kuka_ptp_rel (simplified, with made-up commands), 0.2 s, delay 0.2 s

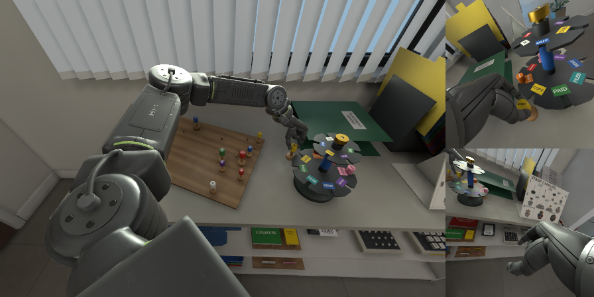R joints 81 93 -75 126 94 -55 24, 423 -300 203, -7 26 -96, 97 25 0, 26, tips 13 13 104, 13 66 106, 5 37 62, -8 34 56, -18 33 50. L joints 94 54 -109 81 117 -41 -11, 596 246 110, -13 -23 -96, -87 49 0, 10, tips 13 -21 105, 13 -51 106, 5 -37 56, -8 -35 50, -18 -34 46. Torso joints 641. Base. Head 49 45. Camera 107 61 554, 46 54 -70, 76 -65 0

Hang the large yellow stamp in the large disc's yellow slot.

R: GRIP(25.4)
L: PTP_REL {A1 0.76, A2 -1.85, A3 -0.85, A4 -0.56, A5 -0.97, A6 -0.89, A7 2.25}
L: GRIP(0.0)
